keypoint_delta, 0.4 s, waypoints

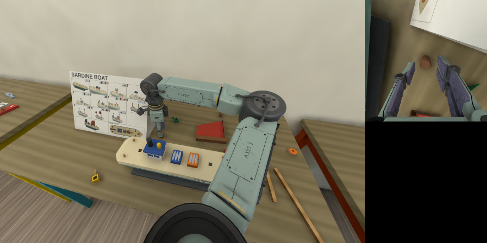R -111 484 438, 0 100 0, -11 0 99, 43. Base. Head 12 44. Camera 1334, 0 70 72, 100 0 0

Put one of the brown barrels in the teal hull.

R500522499500500500500500500 B500500500
